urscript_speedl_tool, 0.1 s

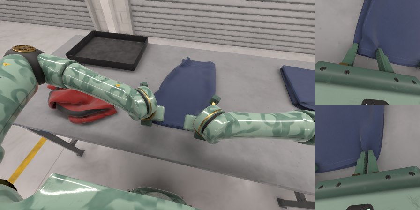R 153 450 220, 10 90 43, 97 0 -23, 6. L -20 452 257, 13 94 33, 98 -8 -17, 47. Base. Head 12 54. Camera 1270, 0 81 58, 100 0 0

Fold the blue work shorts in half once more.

speedl(in_tool([0.000, 0.000, 0.000, 0.00, 0.00, 0.00]), a=5) # right
rq_move(245) # right
speedl(in_tool([-0.003, 0.010, 0.000, 0.00, 0.00, 0.00]), a=5) # left
rq_move(156) # left
set_base([0.000, 0.000, 0.00])
set_head([0.00, 0.00])
